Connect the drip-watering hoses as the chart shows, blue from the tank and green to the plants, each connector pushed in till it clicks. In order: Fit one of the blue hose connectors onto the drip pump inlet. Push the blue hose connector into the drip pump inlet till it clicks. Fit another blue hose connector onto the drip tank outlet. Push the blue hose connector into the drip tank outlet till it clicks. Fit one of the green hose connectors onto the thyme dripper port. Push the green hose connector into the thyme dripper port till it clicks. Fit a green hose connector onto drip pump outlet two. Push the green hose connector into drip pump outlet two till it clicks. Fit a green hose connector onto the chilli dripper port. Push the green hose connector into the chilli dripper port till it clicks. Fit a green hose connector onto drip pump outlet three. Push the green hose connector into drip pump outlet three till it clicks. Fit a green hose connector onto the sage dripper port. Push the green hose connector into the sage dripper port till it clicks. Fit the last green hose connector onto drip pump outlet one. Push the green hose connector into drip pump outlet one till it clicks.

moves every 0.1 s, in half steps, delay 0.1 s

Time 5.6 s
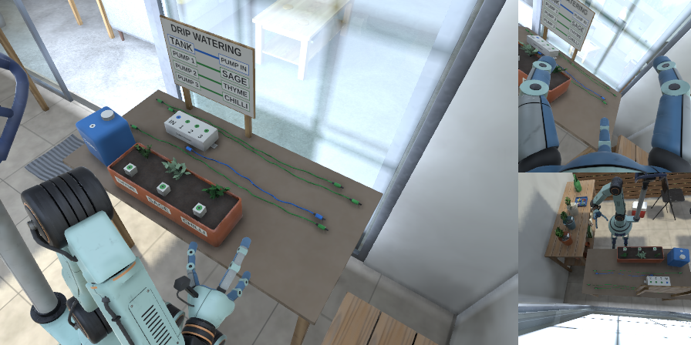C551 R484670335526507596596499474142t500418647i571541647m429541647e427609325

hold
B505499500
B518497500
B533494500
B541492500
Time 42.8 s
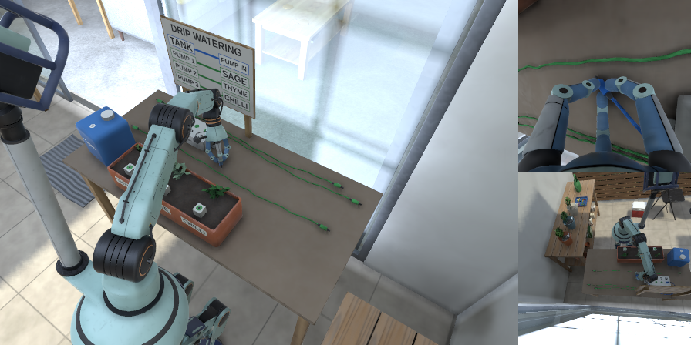C551 R462758483512590458476544587011t500484647i512503644m488503644e438665434

Rt500506497m521497488
hold
hold
R500486500
R498470501
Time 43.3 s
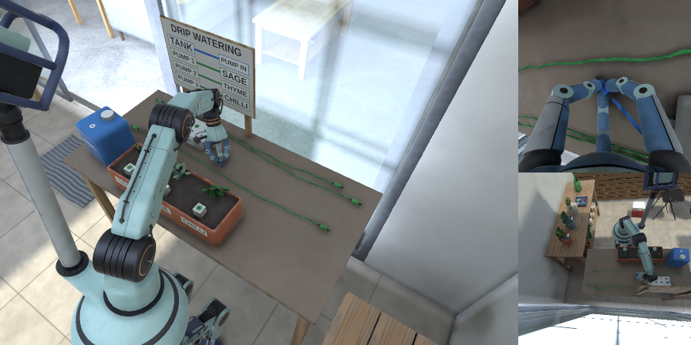C551 R461758483512590458476544587010t500486646i512504644m488504645e438665434

R494456506
R487446513
R469432522501502497500
R449424527502504492500
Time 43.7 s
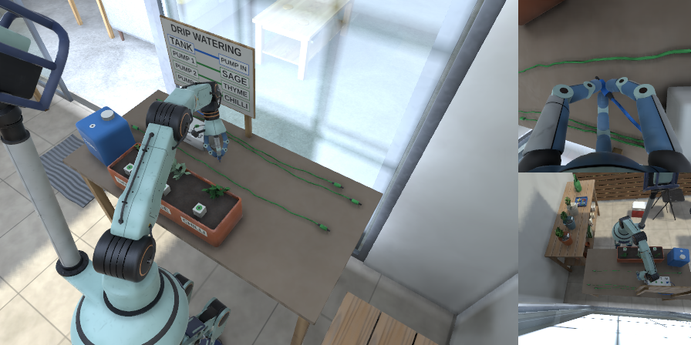C551 R459748485512590458477544587010t500486646i512504644m488504645e436660432

R425424531505508482500
R405434529509514473500
R395444528514518470500
R388450525520520468500
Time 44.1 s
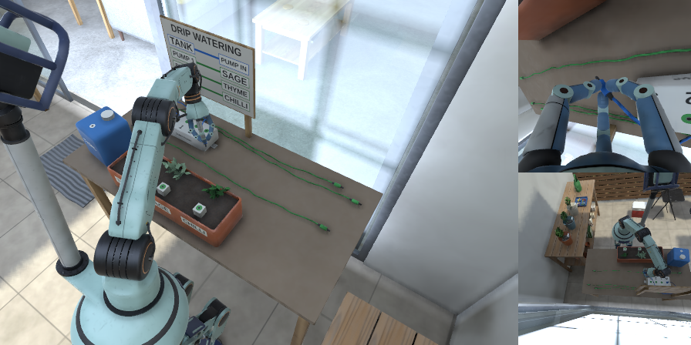C551 R445734491521590461488542590010t500486646i512504644m488504645e427656432

R387456519526522467500
R385458516531524466500
R386460510535524469500
R390462505540524473500
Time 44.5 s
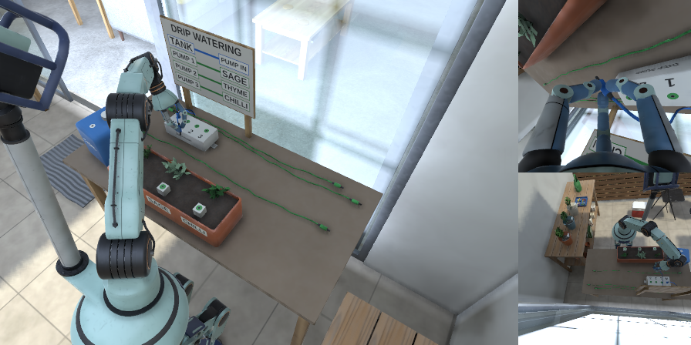C551 R417722496540588475515521597010t500486646i512504644m488504645e407649428

R390464501544524477500
R389466496546522483500
R389464489546522487500
R387464486549522491500
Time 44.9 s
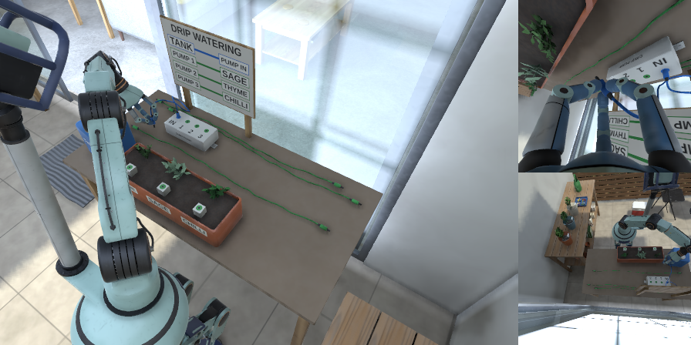C551 R396715497551586494531489594010t500486646i512504644m488504645e397644423

R383464483547520496500
R384468481545516500500
R381470480544516503500
R386472480541516505500
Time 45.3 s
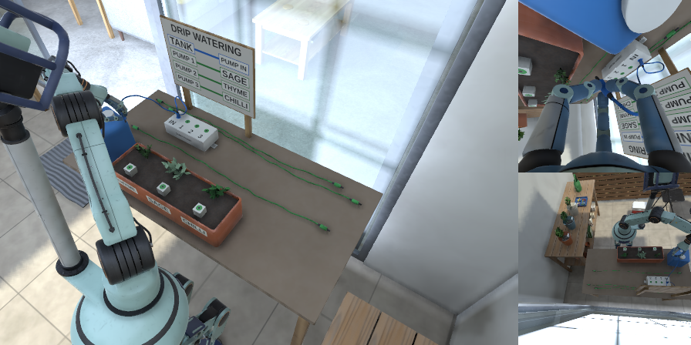C551 R368706493555581519544453576010t500486646i512504644m488504645e383639413

R391478481539514509500
R401488484538512512500
R427506494527508509500
R452522499518506505500
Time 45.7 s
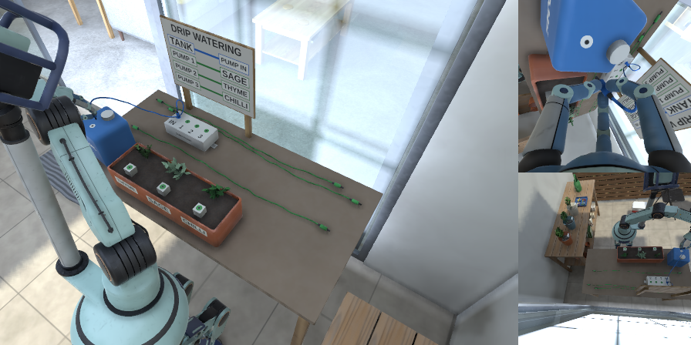C551 R347702490553578535554438557010t500486646i512504644m488504645e375640409

R480524506
R497516507
R504508502
R503504501
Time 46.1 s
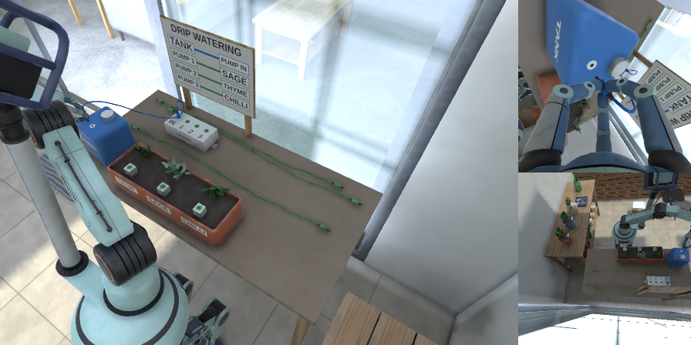C551 R341706491552576539557435550010t500486646i511504644m488504645e371643409

hold
hold
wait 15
R498504501
R498508504501498497500
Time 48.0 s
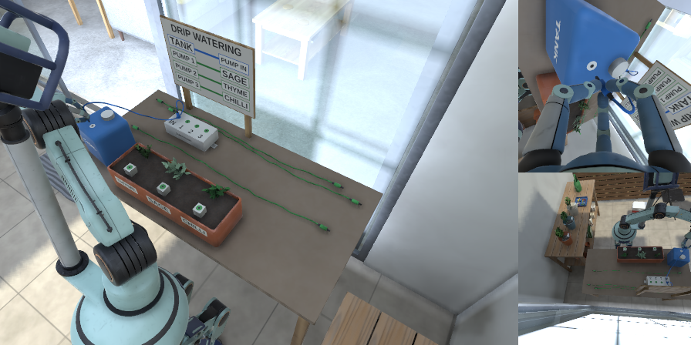C551 R341707491552576539557435551010t500486646i511504644m488504645e371643409

R498512504
R498516504501498497500
R498520504500496496500
R498522504
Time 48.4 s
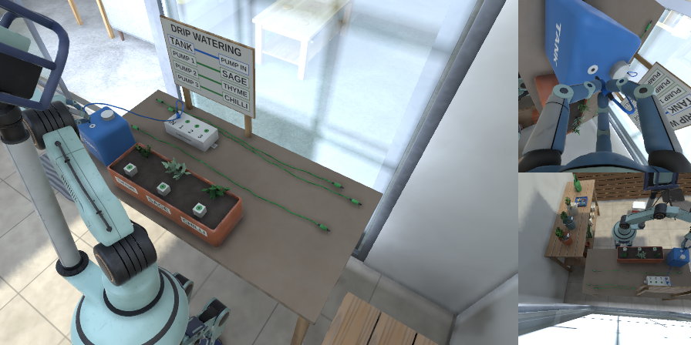C551 R341710492553575540555434551010t500486646i511504644m488504645e370645410

R501518502
R503510501
R503506501
R503506501
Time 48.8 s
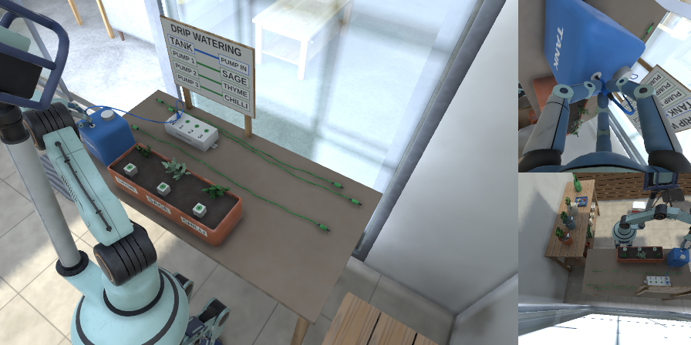C551 R341713493553574541553433552010t500486646i511504644m488504645e370646411

R500506500
R500508500
hold
R500506500
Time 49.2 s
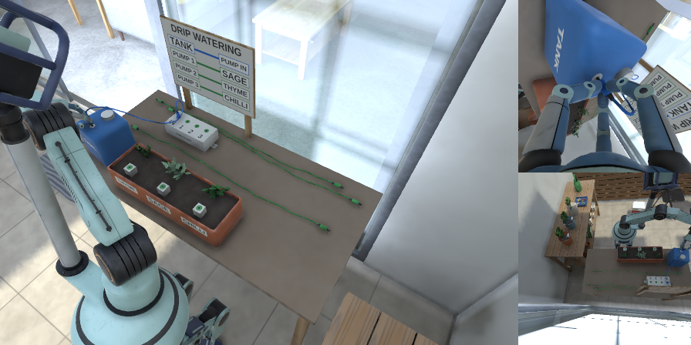C551 R341714493553574541554433552010t500487645i511505644m488504645e370646411

hold
hold
R500508500
R500512500
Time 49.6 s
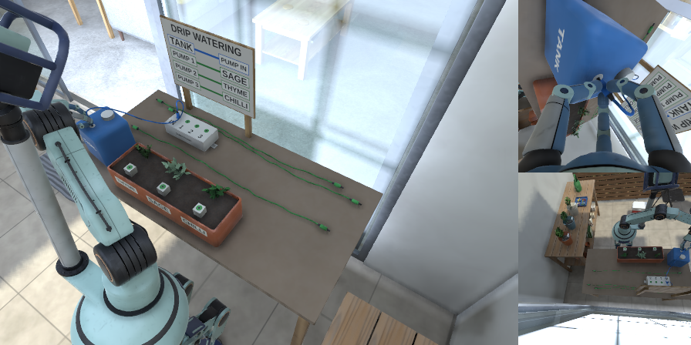C551 R341715492553574541554433552010t500487645i511506644m487505645e370646411

R500512500
R501510502
hold
hold
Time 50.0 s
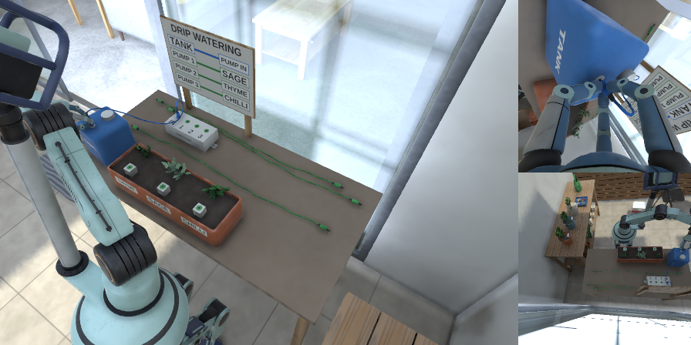C551 R341716492553574541554433552010t500488645i511506644m487505645e369646411

hold
R500504500t500497501i485495491m516494491
R500502500t500499501i494499498m506499498
R501500502t500499500i501501500m499501500
R501500502t500498499i502502500m498502500
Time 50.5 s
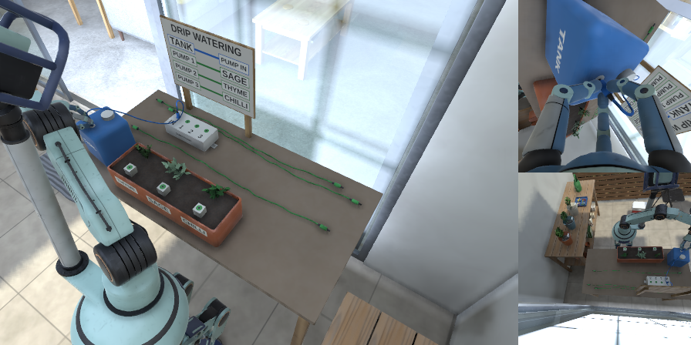C551 R341715492553574541554433552011t500486646i512506644m487505645e369646411

R500494500499502506500
R499488498497506511500t500498500
R500484500496506512500
R500484500496506512500
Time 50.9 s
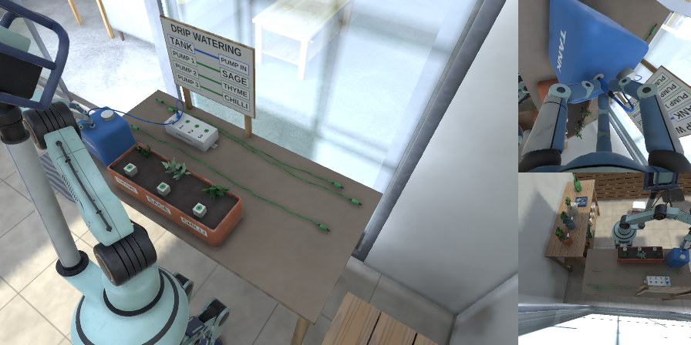C551 R341714492550578538558437551016t500484645i514507644m485506645e370645411

R500486500496506512500t500498501i500500501m499501501
R499488498497506511500t500497501i502501502m499502501
R499492498t500497501i503502502m498503501
R500496500499502503500
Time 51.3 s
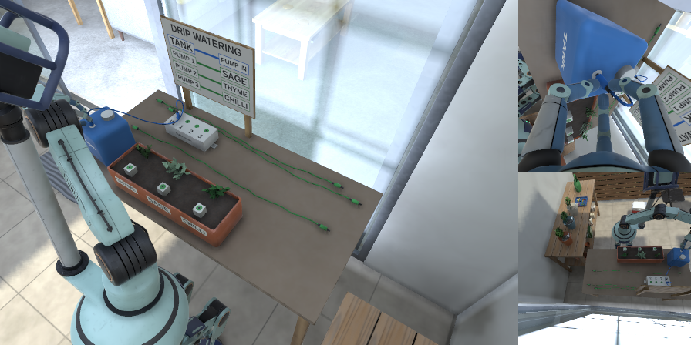C551 R341711492545582535565443550018t500482646i514508645m484507646e373644411

R500498500t500498501i502502501
hold
Ri501501501
hold
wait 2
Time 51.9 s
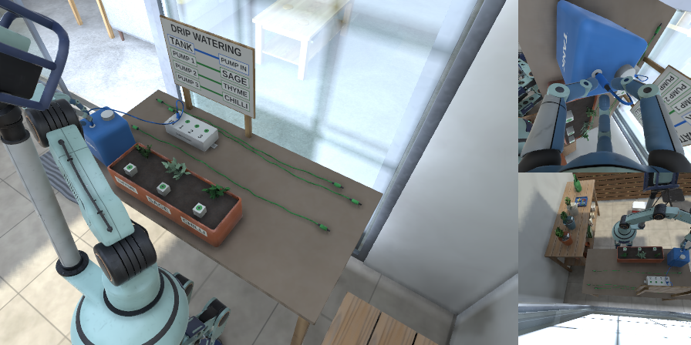C551 R341711492545583534566444550023t500480647i517510647m483509646e373643411

hold
R503500501
R506502501
R504502502
R501500502
hold
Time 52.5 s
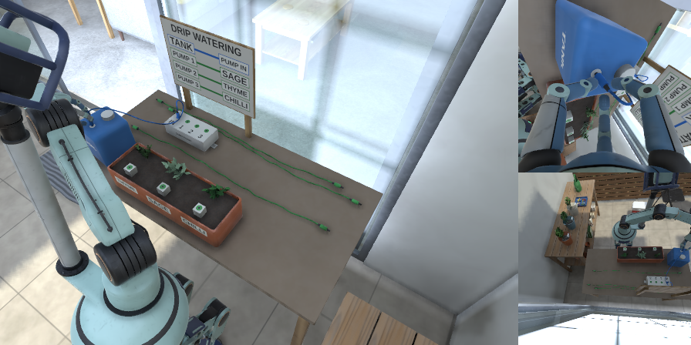C551 R341711492545583534566444550023t500480647i517510647m483509646e373643411

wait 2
Ri491495501m509496501
hold
Ri491494499m509495500
hold
Ri495497498m505497499
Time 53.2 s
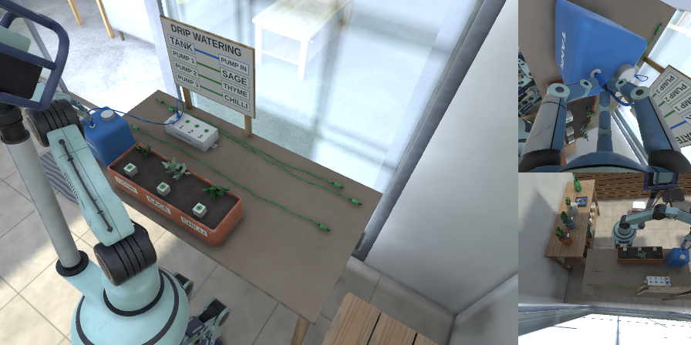C551 R341711492545583534566444550013t500480647i510506648m490506647e373643411

Ri492496497m507496498
Ri489495495m510496497
Ri487494493m511495495
Ri485494491m513496493
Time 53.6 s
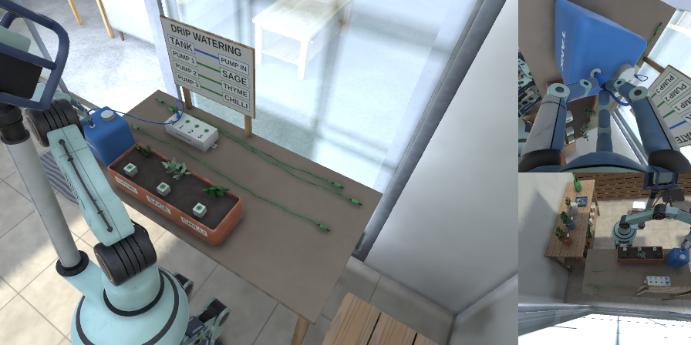C551 R341711492545583534566444550011t500480647i510504648m491504648e373643411

Ri483495490m514496492
hold
hold
hold
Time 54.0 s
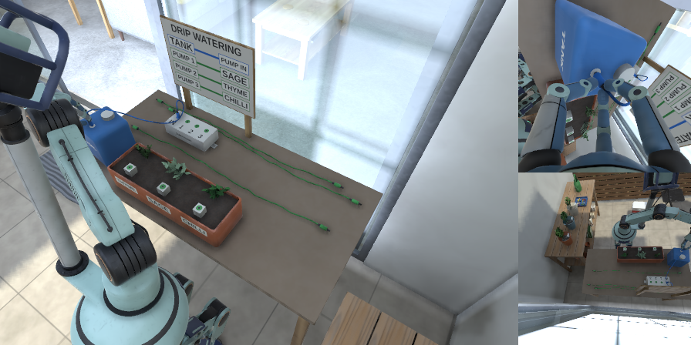C551 R341711492545583534566444550009t500480647i509502647m491502647e373643411

R498506501
R497508499
R497512499i497502500m502502500
R497516499i496504499m504504499
R497518499i494504499m506505498
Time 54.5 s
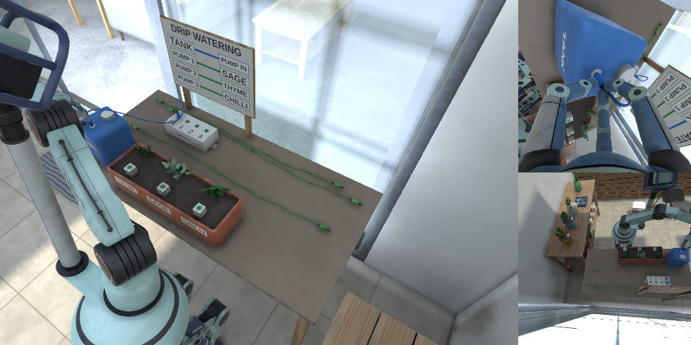C551 R341711492545583534566444550011t500480647i509505647m490504648e373644411

R497516499i492501497m510502496
R499516498i490496496m512497494
R500518500i488490494m515491493
R498520501
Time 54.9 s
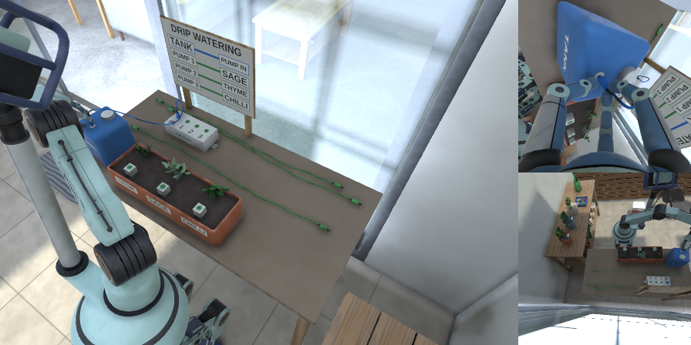C551 R340713492545582535566443550016t500480647i509511648m490510648e373644411

R498522501
R500522500
R500518500i495493496m503494497
R500518500i492490494m504491496
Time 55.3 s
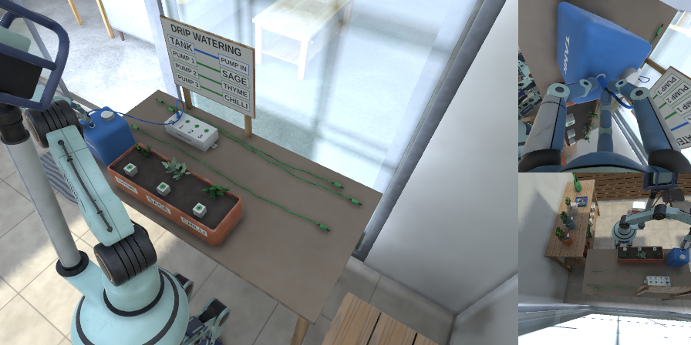C551 R340714492545582535566443550013t500480647i510508648m492507648e372644411

Ri489487492m506488494
Ri487485491m508485493
Ri488484492m510483492
Ri502499498m497498498
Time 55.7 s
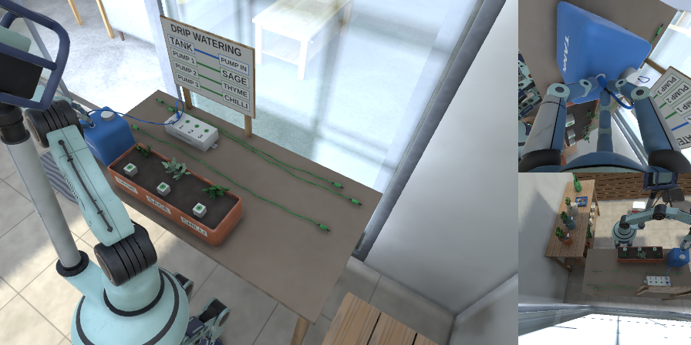C551 R341714492545582535566443549012t500480647i510506647m491506647e373644411

R497514499t500497500i513508499m487509499
R500508500i514510499m485510499
R501496502i514508499m485510500
R503486501i504503501m495503501
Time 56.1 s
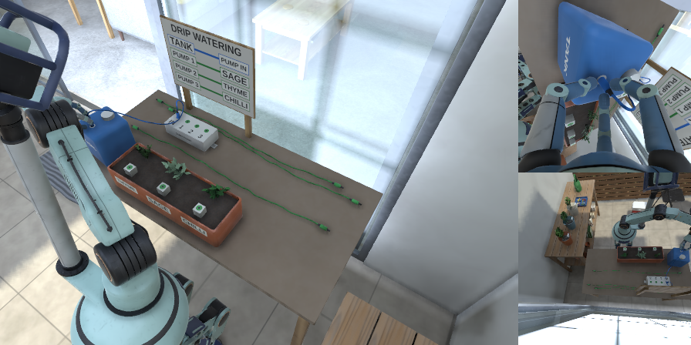C551 R340715492545583534566444550026t500478647i518510646m482510646e373644411

R499486498i499499501m501499501
R493488497i496497501m504497501
R485484491
R480478484m502499500
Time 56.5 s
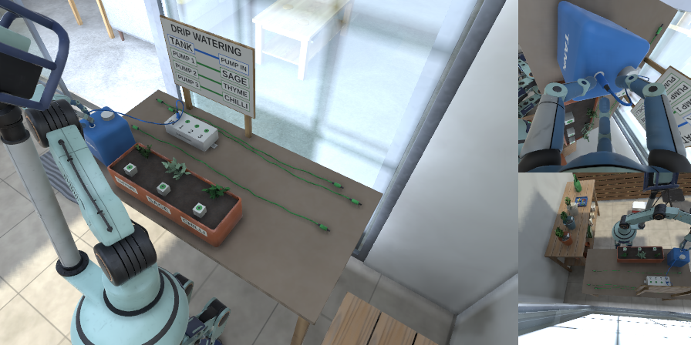C551 R340712491545583534566444550032t500477647i521512647m479512647e372644410

R487462482
R503448489499498498500
R540448511493492493500
R577456529484486486500
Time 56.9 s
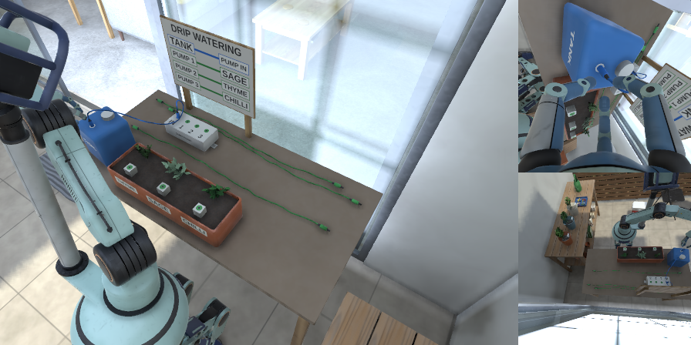C551 R338704488545583534565444551030t500477647i520511647m480512647e372641408

R594466538476478480500
R592478534467472474500
R588484532461468472500
R585488530461468475500
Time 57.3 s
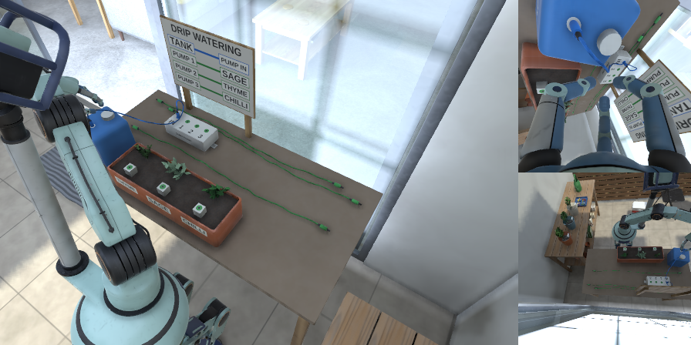C551 R357696495552581527547446570030t500477647i520511647m480512647e379640412

R585490527459470476500
R585494522457470480500
R580498518456470483500
R578498515454470484500
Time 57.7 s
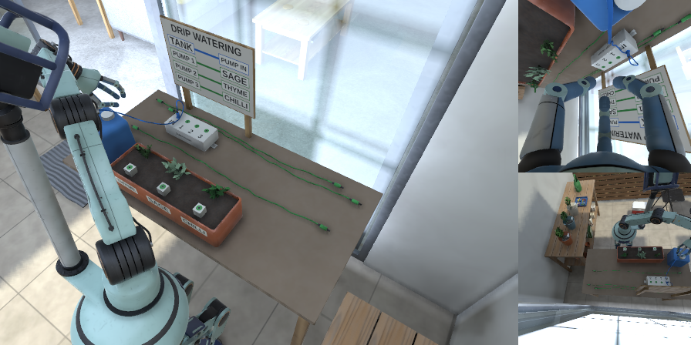C551 R376694501560579515520467592030t500477647i520511647m480512647e384644418

R575500510454470486500
R570502503453472489500
R571504496451472493500
R567506494450472496500
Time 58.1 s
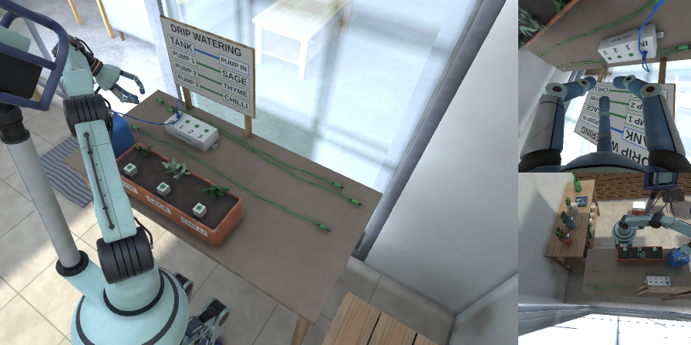C551 R394694502566575500494505600030t500477647i520511647m480512647e391649424

R564508488452474499500
R562510482452474502500
R562512475451474505500
R560514472450476507500
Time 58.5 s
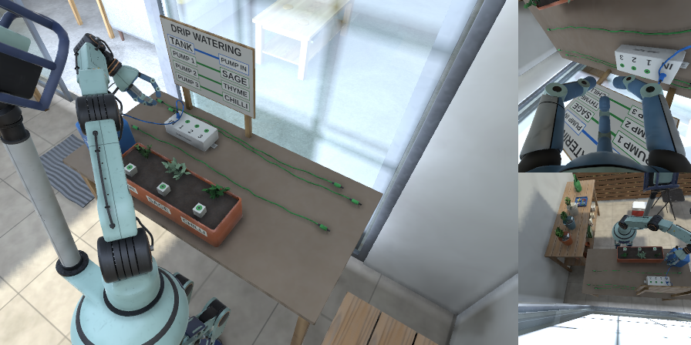C551 R409696499567573486474540588030t500477647i520511647m480512647e397649426

R561516466450476510500
R562518459454476513500
R568522450453476515500
R574524442452476518500
